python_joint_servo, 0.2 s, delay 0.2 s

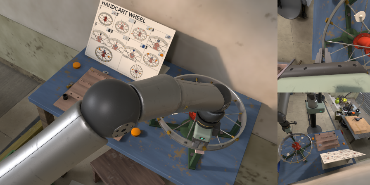R joints 38 47 10 77 -9 57 52, 572 -328 154, 0 0 -100, 98 20 0, 7. Torso joints 548. Camera 37 -334 916, 61 26 -75, 48 -87 9
arm.servo_j([0.656, 0.819, 0.172, 1.338, -0.153, 0.995, 0.913])
arm.gripper.move(0.007)
torso.move(0.548)

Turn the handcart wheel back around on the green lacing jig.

arm.servo_j([0.619, 0.786, 0.148, 1.399, -0.130, 0.972, 1.022])
arm.gripper.move(0.000)
